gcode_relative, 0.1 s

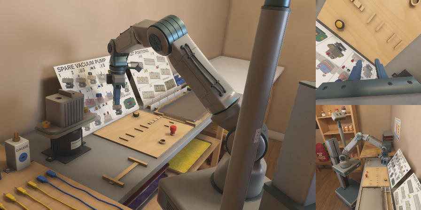R 616 208 131, 0 0 -100, -99 17 0, 33. Base. Camera -482 594 563, 82 -44 -35, -44 -89 9

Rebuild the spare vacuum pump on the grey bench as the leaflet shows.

G91 G1 X11.0 Y-18.9 Z-9.0
